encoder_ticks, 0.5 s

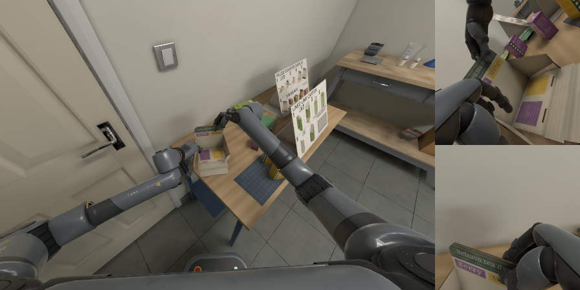R joints 39 22 -28 81 51 -58 35, 682 -23 139, -13 56 -82, 98 19 -3, 0, tips 18 45 121, 25 58 124, 6 57 123, -13 56 121. L joints 22 49 -54 113 5 -43 39, 563 94 71, 33 2 -94, -77 58 -26, 40, tips 17 -7 124, 27 -82 125, 6 -44 75, -13 -40 67. Torso joints 687. Base. Camera 124 -3 640, 67 -3 -75, -4 -100 0
2495,2301,1725,2974,2628,1388,2442,0,18,45,121,25,58,124,6,57,123,-13,56,121,2300,2603,1434,3330,2110,1555,2486,40,17,-7,124,27,-82,125,6,-44,75,-13,-40,67,687,0,0,2048

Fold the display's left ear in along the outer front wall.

2493,2294,1716,2948,2631,1389,2435,0,22,73,106,23,41,116,6,47,119,-13,51,119,2276,2529,1434,3270,2010,1529,2509,31,17,-12,124,27,-77,125,6,-44,75,-13,-40,67,685,0,0,2048
